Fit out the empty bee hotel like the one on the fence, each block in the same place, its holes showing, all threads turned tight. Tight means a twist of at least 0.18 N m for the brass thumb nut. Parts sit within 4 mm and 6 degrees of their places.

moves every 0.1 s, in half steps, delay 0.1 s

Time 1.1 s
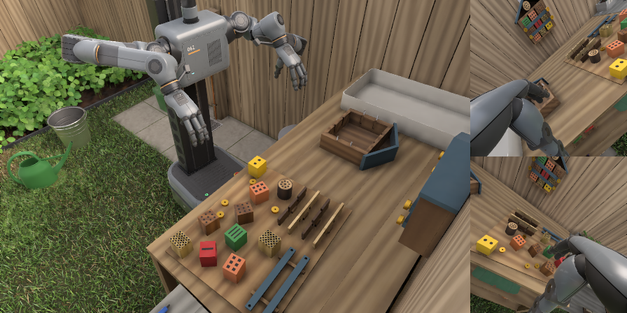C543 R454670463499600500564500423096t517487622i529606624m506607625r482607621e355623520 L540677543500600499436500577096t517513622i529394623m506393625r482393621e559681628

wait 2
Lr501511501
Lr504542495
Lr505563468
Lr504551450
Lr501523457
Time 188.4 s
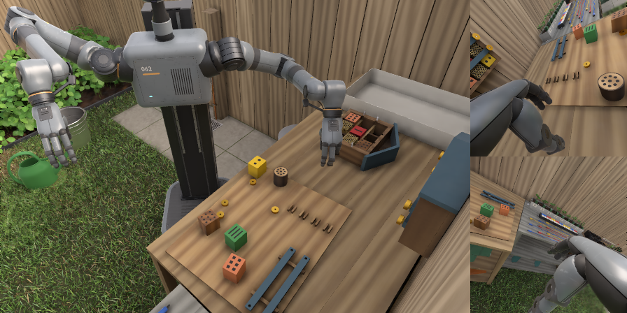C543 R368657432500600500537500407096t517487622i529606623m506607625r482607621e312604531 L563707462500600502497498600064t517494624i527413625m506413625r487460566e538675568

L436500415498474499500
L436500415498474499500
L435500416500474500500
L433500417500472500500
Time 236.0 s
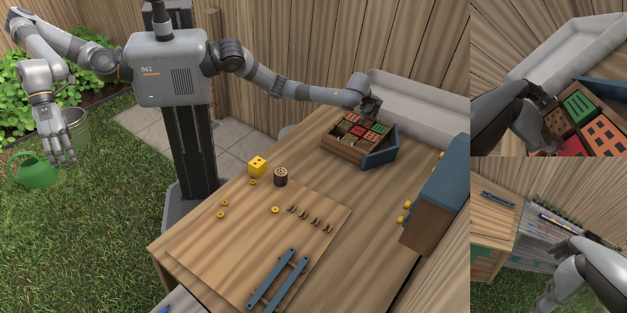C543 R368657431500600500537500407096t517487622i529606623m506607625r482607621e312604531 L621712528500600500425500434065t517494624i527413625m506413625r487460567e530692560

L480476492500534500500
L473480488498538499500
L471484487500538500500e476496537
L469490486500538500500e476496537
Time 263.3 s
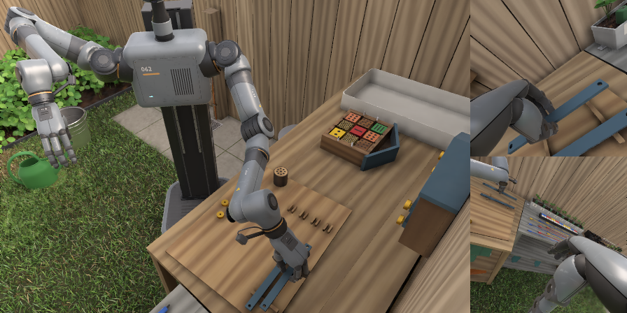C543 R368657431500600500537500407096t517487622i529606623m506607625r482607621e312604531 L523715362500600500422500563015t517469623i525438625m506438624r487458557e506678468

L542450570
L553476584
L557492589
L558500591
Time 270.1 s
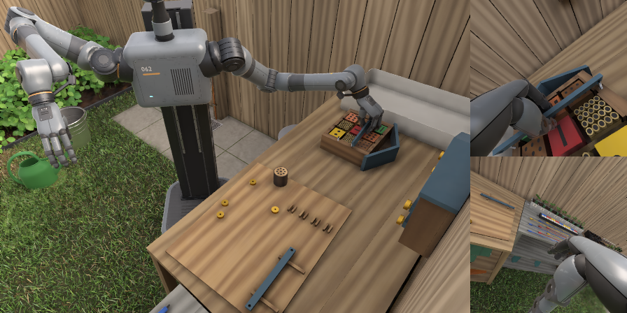C543 R368657431500600500537500407096t517487622i529606623m506607625r482607621e312604531 L617716513502600497425503566001t517463624i524446625m506446625r487460567e523691570

Lt502482494i499508497m500507496r500500497
Lt502479492i499509496m500508496
Lr500500497
Lr500500497
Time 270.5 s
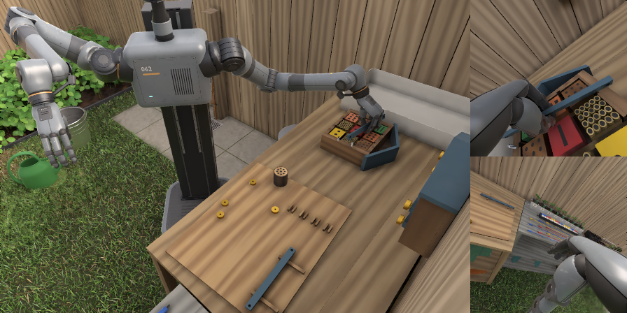C543 R368657431500600500537500407096t517487622i529606623m506607625r482607621e312604531 L617716513502600497425503566000t516456622i524447624m506450623r487460564e523691570

L500498500i499509496r500500497
L498496499r500500497
L500492500r500500497
L500490500
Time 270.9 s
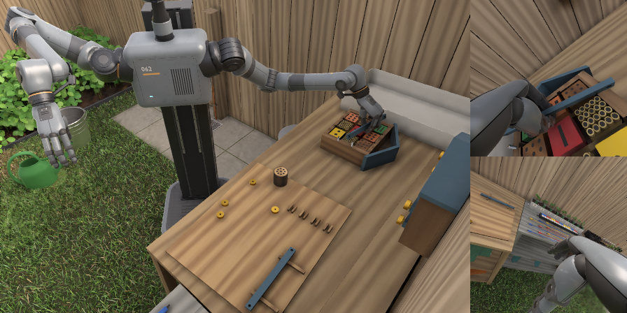C543 R368657431500600500537500407096t517487622i529606623m506607625r482607621e312604531 L617716513502600497425503566000t516456622i524447624m506450623r487460560e523691570

L502490496r500499498
L505492494r500499498
L508494493
L509496491r500499499
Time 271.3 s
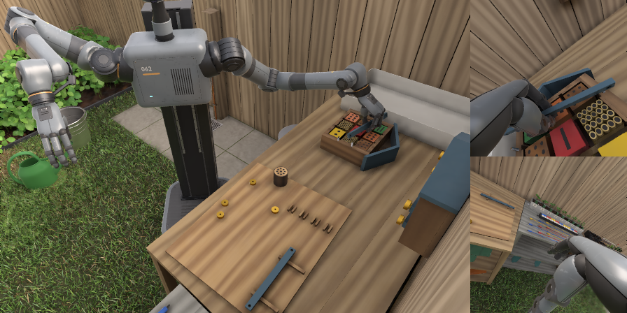C543 R368657432500600500537500407096t517487622i529606623m506607625r482607621e312604531 L618714512502600497425503566000t516456622i524447624m506450623r487459557e525690569

L511498488500498500500
L512498486r500499499
L515500485
L515500485
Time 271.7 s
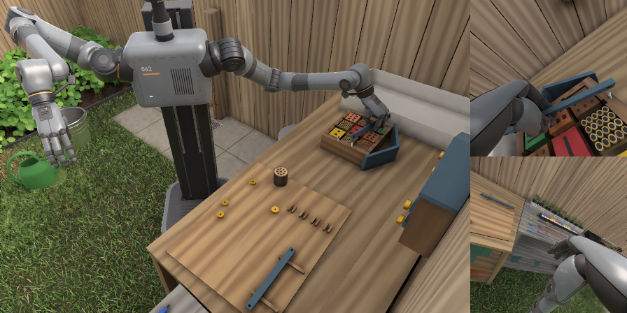C543 R368657431500600500537500407096t517487622i529606623m506607625r482607621e312604531 L621714509501600497425503566000t516456622i524447624m506450623r486458556e527690567

L513500484501498498500
L515500485
L515500485500498500500
L515500485
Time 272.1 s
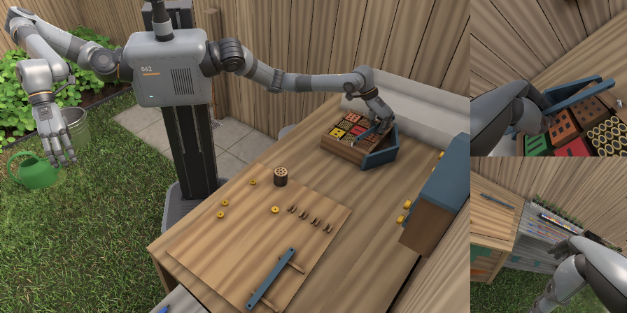C543 R368657431500600500537500407096t517487622i529606623m506607625r482607621e312604531 L624714506502600498424503565000t516456622i524447624m506450623r486458556e530689564

L516498483500498500500
L516498483
L515498485
L515500485498498499500
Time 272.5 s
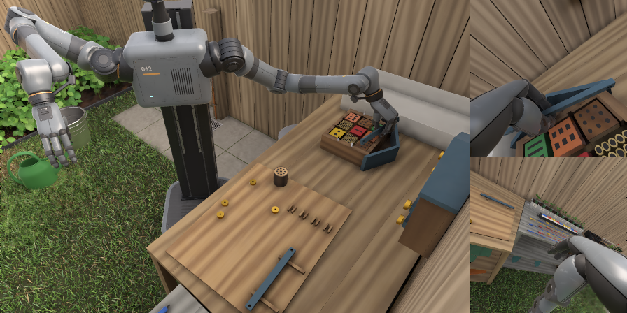C543 R368657431500600500537500407096t517487622i529606623m506607625r482607621e312604531 L628714502502600498423503564000t516456622i524447624m506450623r486458556e533688560

L513500484
L512500486500498500500
L512500486
L513500489
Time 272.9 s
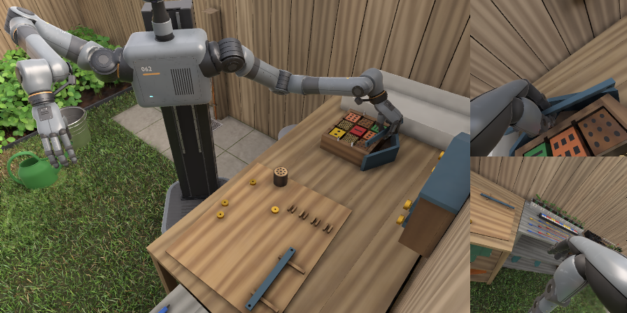C543 R368657431500600500537500407096t517487622i529606623m506607625r482607621e312604531 L631714499502600497422503563000t516456622i524447624m506450623r486458556e536687557

L510498489501498498500
L509502491
L506504492
L505506494
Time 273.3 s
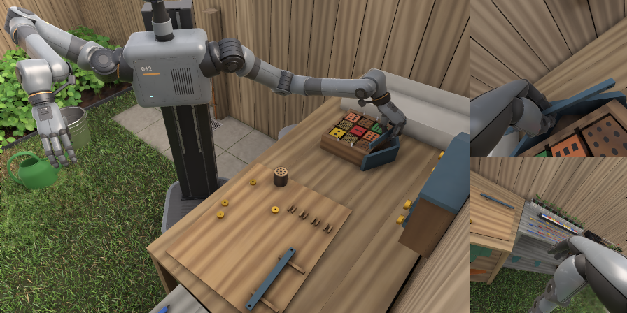C543 R368657431500600500537500407096t517487622i529606623m506607625r482607621e312604531 L633714497502600498422503562000t516456622i524447624m506450623r486458556e537686555

L505506496
L501506498
L500504500
L500502500
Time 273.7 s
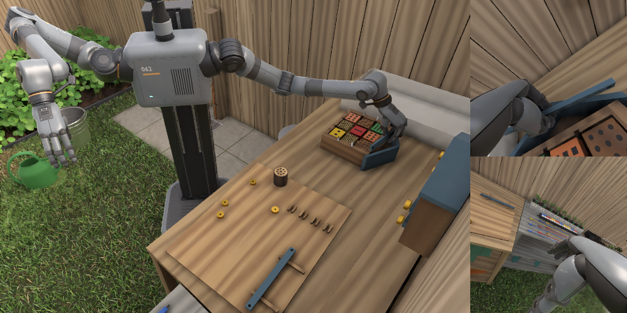C543 R368657431500600500537500407096t517487622i529606623m506607625r482607621e312604531 L633716497502600498422503562000t516456622i524447624m506450623r486458556e537687555

hold
L500500500
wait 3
L497498501
hold
hold
L500500500
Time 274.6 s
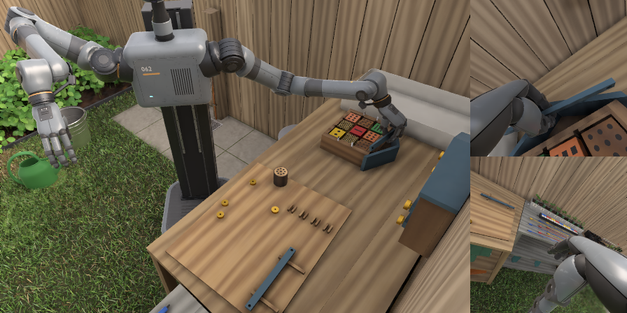C543 R368657431500600500537500407096t517487622i529606623m506607625r482607621e312604531 L633716497502600498422503562000t516456622i524447624m506450623r486458556e537687555

hold
Lt502488495i499507497m500504498
L500500500t501496498i500502499m500501499
L500502500t500501500i500499500m500499500
Lt500501500i500499500m500499500
L501502498t500502500i500498500m500498500
Lt500502500i500498500m500497500
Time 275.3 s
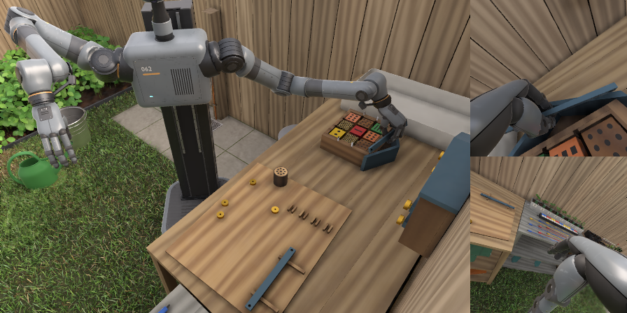C543 R368657431500600500537500407096t517487622i529606623m506607625r482607621e312604531 L633716497502600498422503562000t516458622i524445624m506448623r486458556e537687554

Lt500506500i501495500m500493500r500501502
L502498501t500513501i501489500m500487501r500501505
Lt500518501i501484500m500483501r500500506
L500498500m500486501r500501506
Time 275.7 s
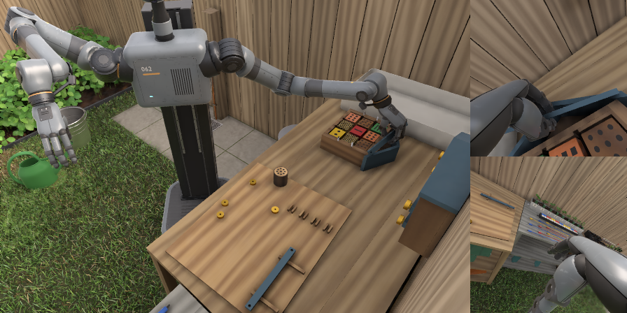C543 R368657431500600500537500407096t517487622i529606623m506607625r482607621e312604531 L633716496502600498422503562013t517467623i525437624m506438623r487459560e538687554

L500498500t500509501m500492501r500501505
L500496500r500501504
hold
hold
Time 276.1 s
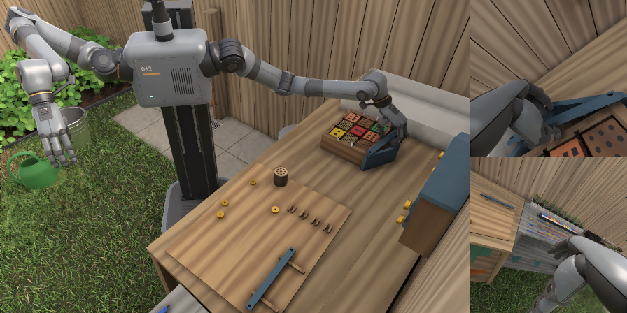C543 R368657431500600500537500407096t517487622i529606623m506607625r482607621e312604531 L633716496502600498422503562035t516479624i526427624m506427624r487460565e538687554

L500498500
hold
hold
hold
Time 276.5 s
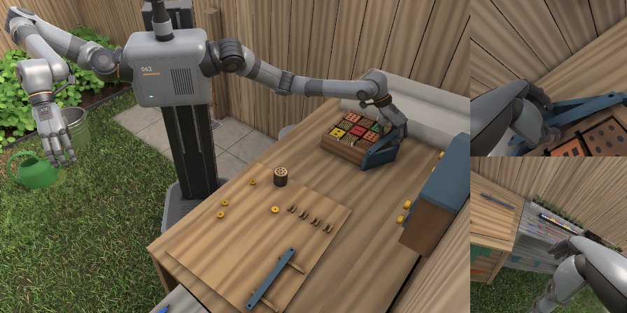C543 R368657431500600500537500407096t517487622i529606623m506607625r482607621e312604531 L633715496502600498422503562036t516480624i526427624m506427625r487460566e538686554

L498500499500502500500
L497500501499506502500
L495500502501510503500
L494500503502512501500
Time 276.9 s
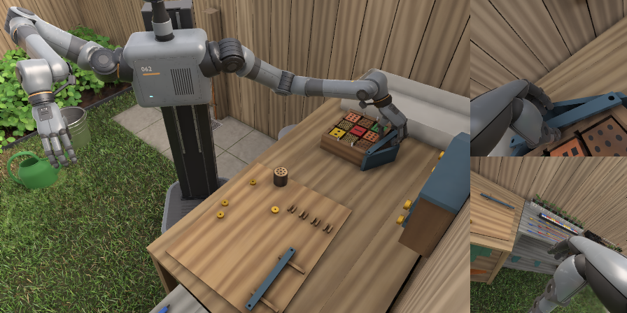C543 R368657431500600500537500407096t517487622i529606623m506607625r482607621e312604531 L633715496501600497424503565036t516480624i526427624m506427625r487460566e538686555

L494500503502512501500
L495500502502512501500
L495500502502512501500
L495500502502510501500
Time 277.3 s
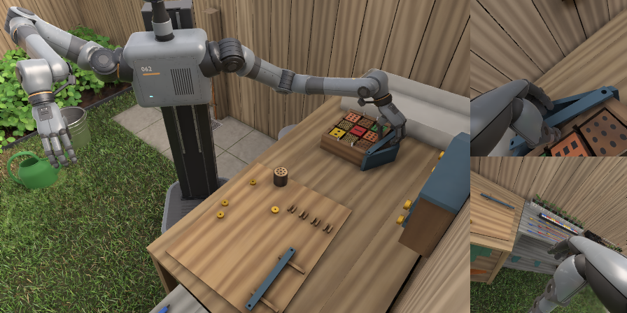C543 R368657432500600500537500407096t517487622i529606623m506607625r482607621e312604531 L632715497501600499430501572036t516480624i526427624m506427625r487460566e539685556

L495500502502510501500
L495502502502510501500
hold
L500502500500502500500
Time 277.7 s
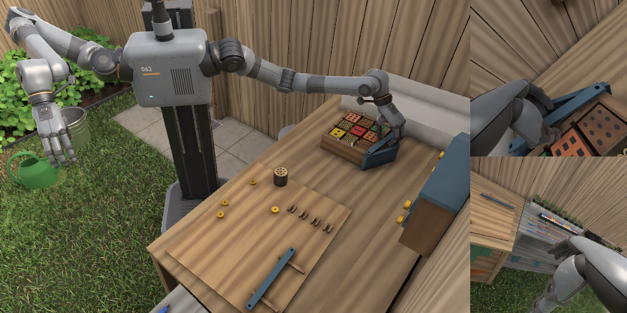C543 R368657432500600500537500407096t517487622i529606623m506607625r482607621e312604531 L630716497500600500435500576036t516480624i526427624m506427625r487460566e539684556

L500502500
hold
hold
hold
L501502498
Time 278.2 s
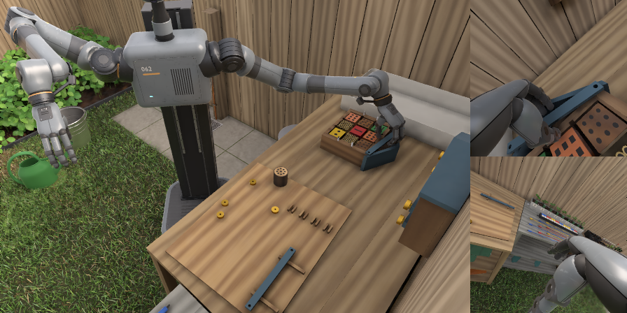C543 R368657431500600500537500407096t517487622i529606623m506607625r482607621e312604531 L631716497500600500436500577036t516480624i526427624m506427625r487460566e539684556

L502504496
hold
hold
L500500500
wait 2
Lt500493499i500504500m500505500
hold
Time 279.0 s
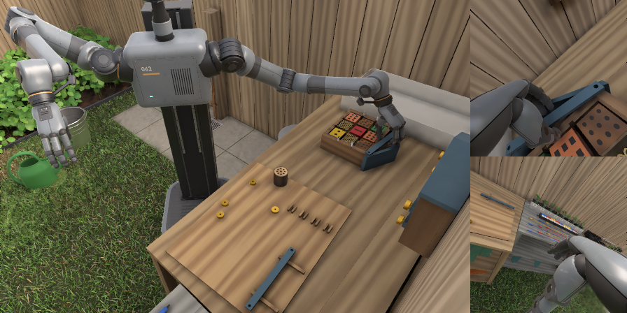C543 R368657432500600500537500407096t517487622i529606623m506607625r482607621e312604531 L631717497500600500436500577036t516479624i526427624m506427625r487460566e539684555

Lt500494500i500504500m500505500
Lt500496500i500504500m500505500
Li500504500m500505500
Lt500496500i500504500m500505500
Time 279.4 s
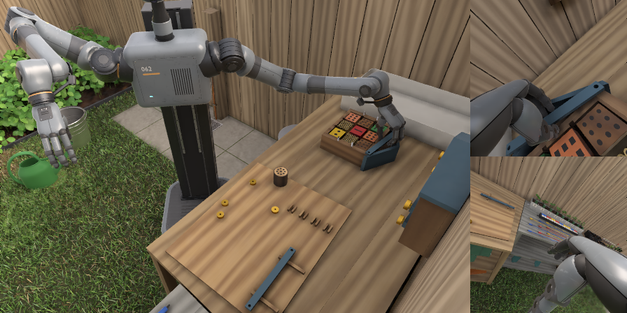C543 R368657432500600500537500407096t517487622i529606623m506607625r482607621e312604531 L631716497500600500436500577024t516473624i525432624m506433625r487460566e539684555

Lt500496500i500504500m500505500
Lt500499500i500504500m500501500
Lt500501500i500504501
Lt501496499i500501500m500503499
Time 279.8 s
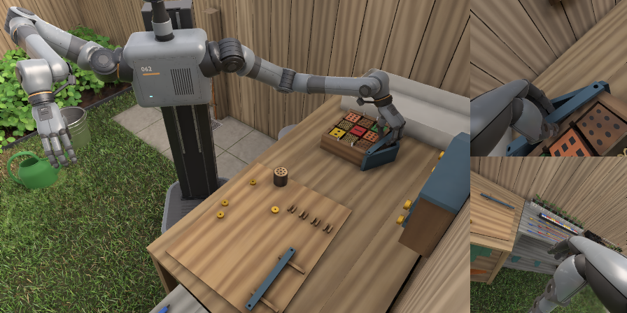C543 R368657432500600500537500407096t517487622i529606623m506607625r482607621e312604531 L631716497500600500436500577018t516471624i525437625m506437625r487460566e539684555

Lt502487497i500503499m500507498r500500498
Lt502479494i500507497m500510496r500500497
Lt502478493i499509497m500511496
Li499510497m500512495r500500497
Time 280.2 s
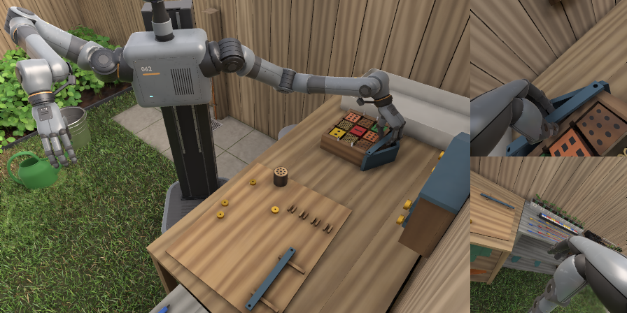C543 R368657432500600500537500407096t517487622i529606623m506607625r482607621e312604531 L631716497500600500436500577015t517469623i525437625m506438625r487460564e539684555

Lt502479493r500500497
hold
Lr500500497
L500496500
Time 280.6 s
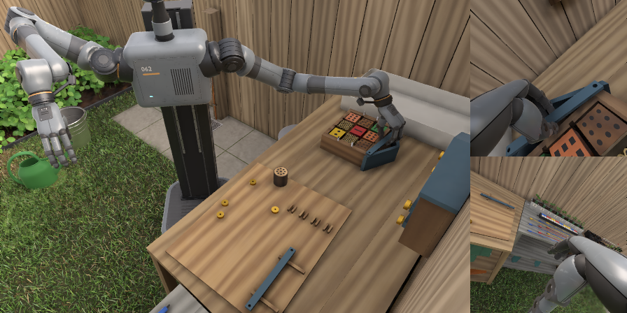C543 R368657431500600500537500407096t517487622i529606623m506607625r482607621e312604531 L631716497500600500436500577015t516469624i525438625m506438625r487460560e539684555

L500490500
L500482500r500499498
L499476502
L494474508500496500500
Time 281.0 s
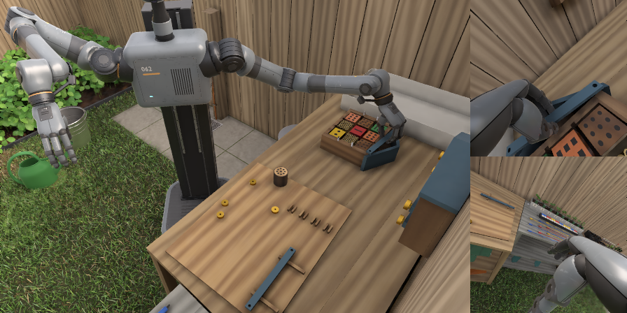C543 R368657431500600500537500407096t517487622i529606623m506607625r482607621e312604531 L631713497500600500436500577015t516469624i525438625m506438625r487459558e540683556

L483480516500494500500r500499499
L475488525500494500500
L471494530498492499500
L468498531498492499500
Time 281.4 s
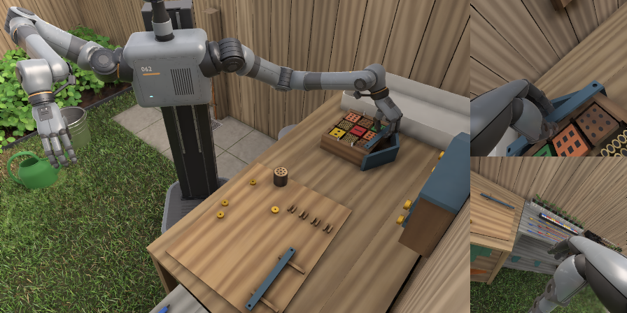C543 R368657431500600500537500407096t517487622i529606623m506607625r482607621e312604531 L626710502501600500432501573015t516469624i525438625m506438625r487458557e535685561

L468500531500492500500
L470502527500494500500
L473502526500494500500
L476502524
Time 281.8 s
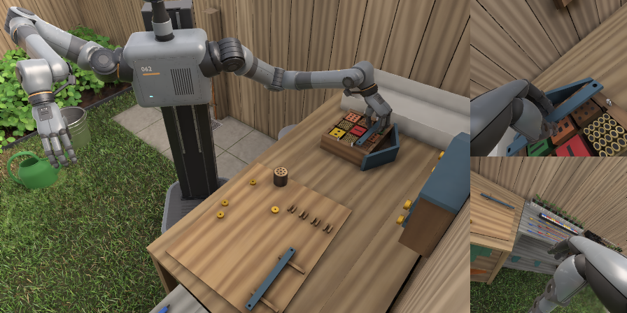C543 R368657431500600500537500407096t517487622i529606623m506607625r482607621e312604531 L619710508502600499428502569015t516469624i525438625m506438625r487458557e528689567

L481502519499496502500
L485504512
L489506508
L495506506
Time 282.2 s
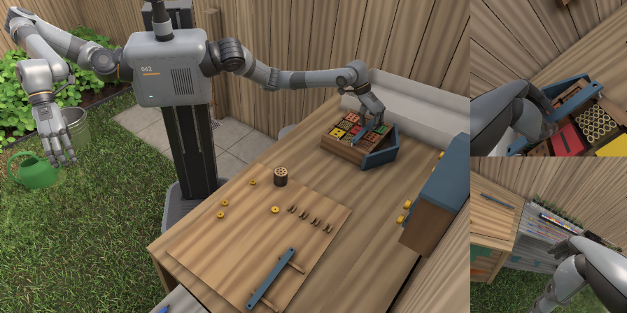C543 R368657432500600500537500407096t517487622i529606623m506607625r482607621e312604531 L616711511501600499427502568015t516469624i525438625m506438625r487458557e525690569

hold
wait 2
L500500500
L502502501503502499500
hold
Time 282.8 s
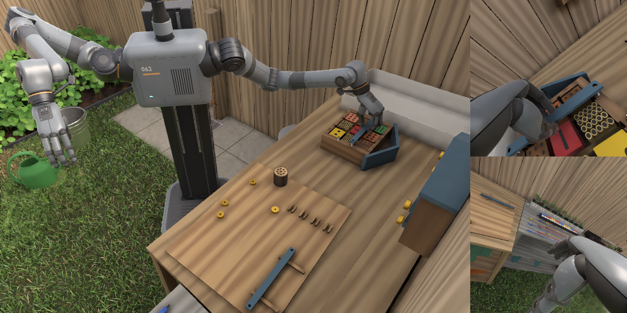C543 R368657431500600500537500407096t517487622i529606623m506607625r482607621e312604531 L616711511501600499427501568015t516469624i525438625m506438625r487458557e525690570

L500502500501500498500
hold
hold
hold
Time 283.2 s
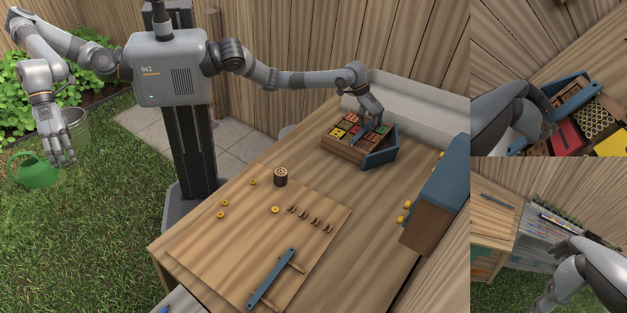C543 R368657431500600500537500407096t517487622i529606623m506607625r482607621e312604531 L616712511502600500427501569015t516469624i525438625m506438625r487458557e524690570

hold
L502502501
L502504501
L500504500
L498504499
L500506500
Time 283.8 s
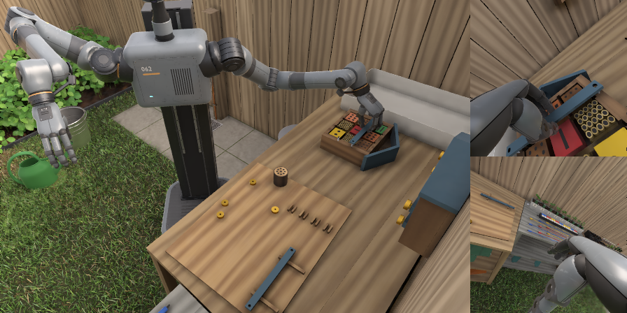C543 R368657431500600500537500407096t517487622i529606623m506607625r482607621e312604531 L616713511502600500427501569015t516469624i525438625m506438625r487458557e524690570

L500508500
L500510500
L500510500
L500508500
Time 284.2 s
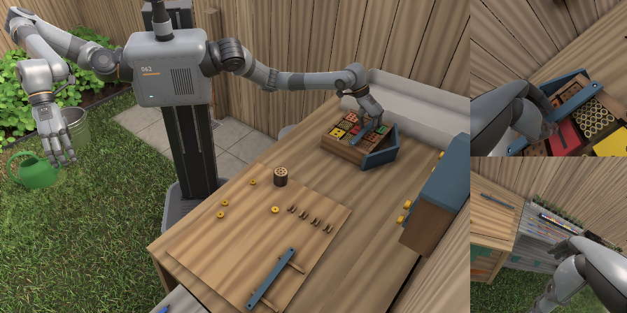C543 R368657432500600500537500407096t517487622i529606623m506607625r482607621e312604531 L616714511502600500427501569015t516469624i525438625m506438625r487458557e524691569

L500508500
L500506500
L500504500
hold
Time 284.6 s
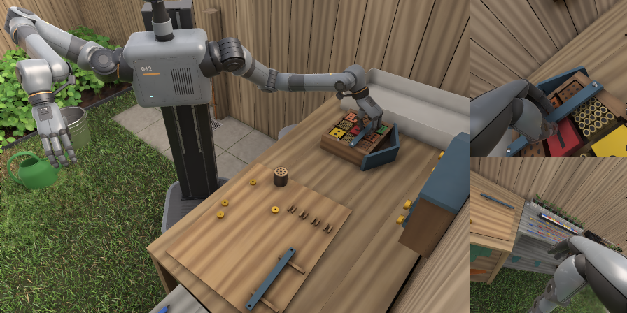C543 R368657431500600500537500407096t517487622i529606623m506607625r482607621e312604531 L616716512502600500427501569015t516469624i525438625m506438625r487458557e523691569

hold
hold
Lt501489497i500505498m500506498
Lt499500500i500501500m500501500
Lt500501500i500499500m500499500
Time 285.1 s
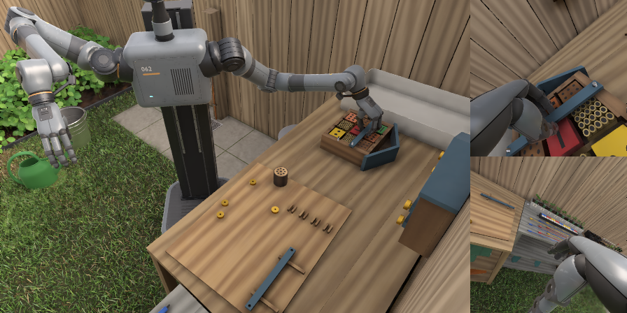C543 R368657431500600500537500407096t517487622i529606623m506607625r482607621e312604531 L616716511502600500427501569015t516469624i525437625m506438625r487458557e523691569

Lt500501500i500498500m500498500
Lt500501500i500497500m500498500
Lt500502500i500497500m500497500
Lt500506500i501494500m500494499r500501504
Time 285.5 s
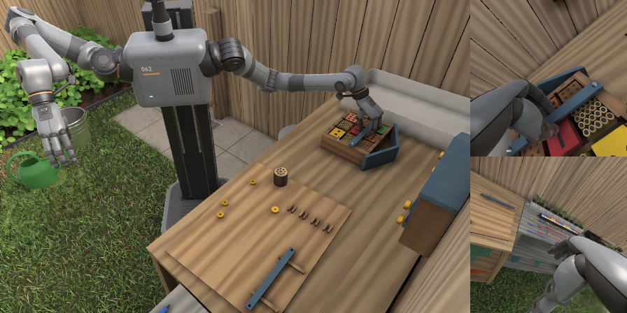C543 R368657431500600500537500407096t517487622i529606623m506607625r482607621e312604531 L616716511502600500427501569020t516472624i525435625m506436626r487458557e523691569

Lt501505500i500496500r500502506
Lr500502506
Li500499500r500501505
Lr500500504
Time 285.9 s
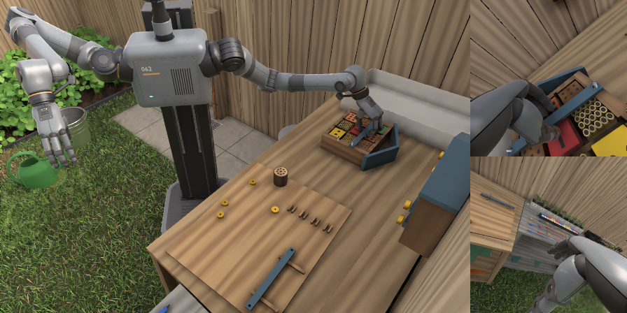C543 R368657431500600500537500407096t517487622i529606623m506607625r482607621e312604531 L616716511502600500427501569030t517477624i526430625m506430625r487460563e523691569

hold
L498498499
hold
L498490499
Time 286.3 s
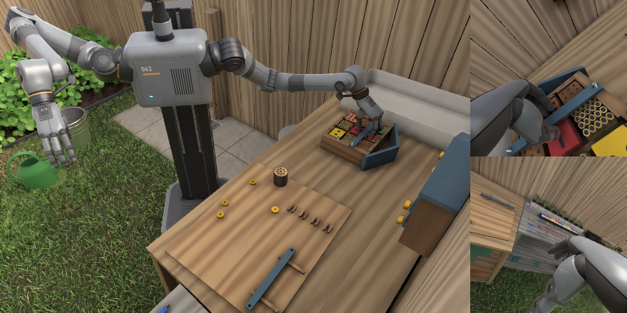C543 R368657432500600500537500407096t517487622i529606623m506607625r482607621e312604531 L616716511502600500427501569031t517477624i526430625m506430625r487460566e523691569

L497476496
L487464482
L470460462
L455466440500498500500
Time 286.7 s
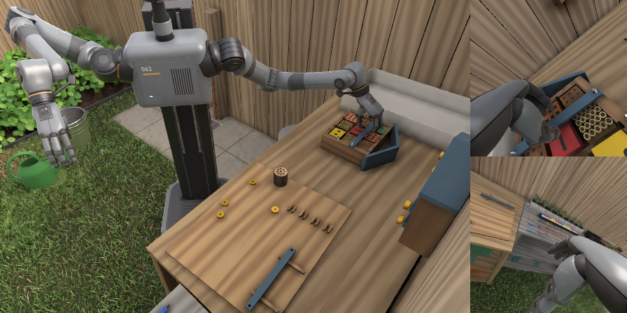C543 R368657432500600500537500407096t517487622i529606623m506607625r482607621e312604531 L614710509502600500427501568031t517477624i526430625m506430625r487460566e524691569

L442480422
L435492414
L434498411
L436500412501498503500
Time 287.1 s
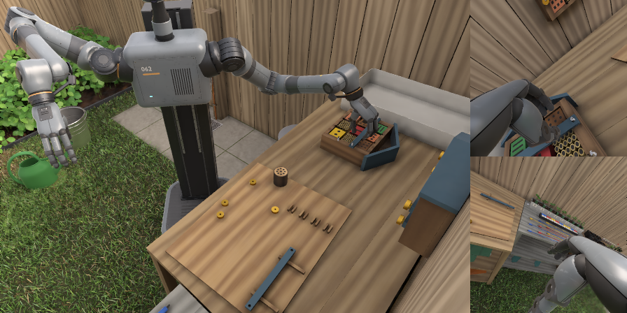C543 R368657431500600500537500407096t517487622i529606623m506607625r482607621e312604531 L602707491502600500426501568031t517477624i526430625m506430625r487460566e524694564

L436500412
L436500412500498500500
L435500414
L435498414
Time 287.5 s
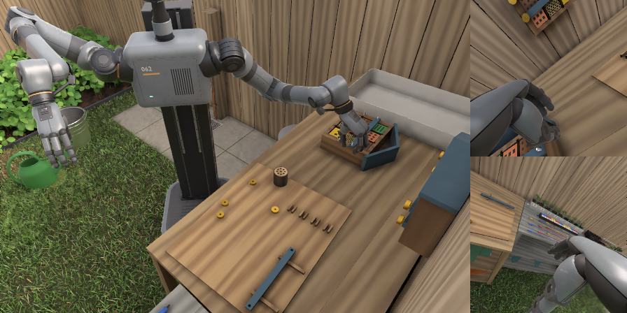C543 R368657431500600500537500407096t517487622i529606623m506607625r482607621e312604531 L588707472502600500425501567031t517477624i526430625m506430625r487460566e526697556

L436498412499498502500
L436500412
L436500412e515502440
L437500413500500500500
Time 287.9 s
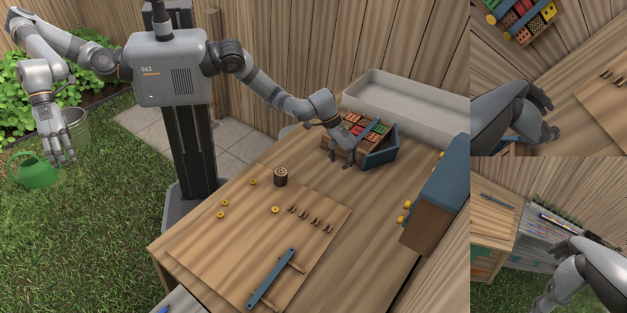C543 R368657431500600500537500407096t517487622i529606623m506607625r482607621e312604531 L574707452501600500425500566031t517477624i526430625m506430625r487460566e530698543

L437500413
L437498413500498500500
L435498414
L435500414
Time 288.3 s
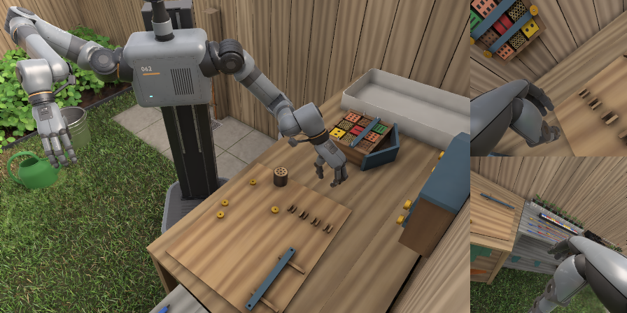C543 R368657432500600500537500407096t517487622i529606623m506607625r482607621e312604531 L560707433501600501424500565031t517477624i526430625m506430625r487460566e531698527

L436500412499498502500
L436498412
L436498412
L436500412498500499500
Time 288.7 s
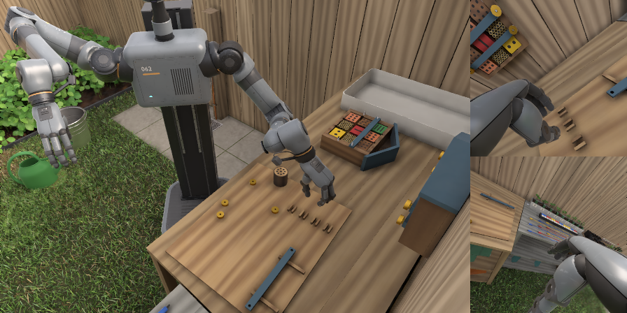C543 R368657432500600500537500407096t517487622i529606623m506607625r482607621e312604531 L546707413500600501423500564031t517477624i526430625m506430625r487460566e527697508

L437500413498498499500
L437498413e469478421
L436498412e467474422
L437500413497498501500e460472425
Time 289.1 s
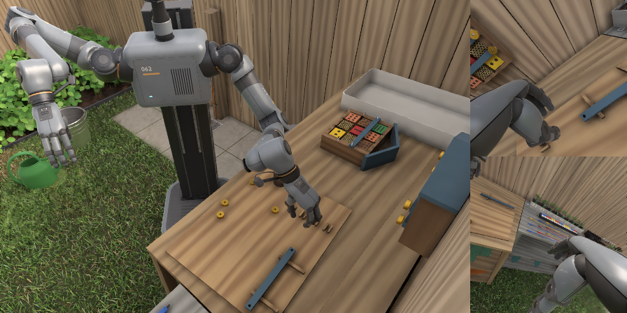C543 R368657431500600500537500407096t517487622i529606623m506607625r482607621e312604531 L532707394501600501423500564031t517477624i526430625m506430625r487460566e521692490

L436500412
L437504413
L439518414499498502500
L450540431
